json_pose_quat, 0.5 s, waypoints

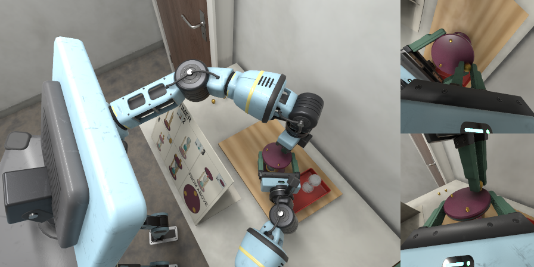R 613 188 133, 16 98 -14, 99 -17 -1, 95. L 646 202 163, -1 1 -100, 76 65 0, 17. Base. Camera 402 -124 886, -4 50 -86, 99 -9 -10
{"right": {"position": [0.613, 0.188, 0.133], "rotation": [0.426, -0.579, -0.484, -0.498], "gripper": 0.095}, "left": {"position": [0.646, 0.202, 0.163], "rotation": [0.005, -0.420, -0.908, -0.002], "gripper": 0.017}, "base": [0.000, 0.000, 0.000]}

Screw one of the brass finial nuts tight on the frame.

{"right": {"position": [0.613, 0.188, 0.132], "rotation": [0.422, -0.581, -0.483, -0.500], "gripper": 0.084}, "left": {"position": [0.647, 0.202, 0.163], "rotation": [0.004, -0.851, -0.526, 0.001], "gripper": 0.010}}
